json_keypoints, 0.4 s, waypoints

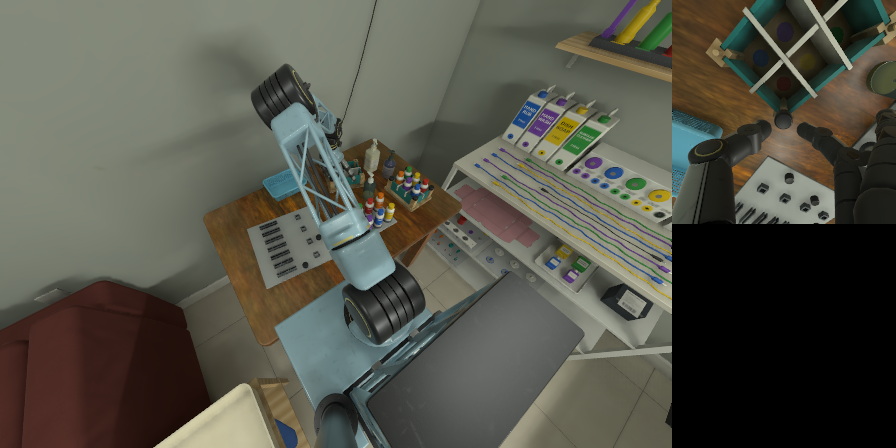R 743 -313 119, 0 -1 -100, -91 -42 1, 33, tips 0 -29 175, 30 117 163, 0 28 178, -30 117 163. Camera -1 163 949, 47 -32 -82, -56 -83 0
{"arm": {"points": [743.0, -312.6, 238.9, 766.6, -302.1, 118.7, 718.4, -324.3, 119.1], "thumb": [0.0, -28.8, 175.2], "index": [30.3, 117.4, 163.0], "middle": [0.0, 27.6, 178.1], "ring": [-30.3, 116.9, 163.2]}}

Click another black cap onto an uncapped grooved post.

{"arm": {"points": [702.0, -246.2, 245.4, 724.9, -231.2, 125.3, 677.7, -262.0, 125.6], "thumb": [0.0, -30.4, 175.7], "index": [30.3, 123.5, 157.9], "middle": [0.0, 28.9, 178.1], "ring": [-30.3, 123.7, 157.5]}}
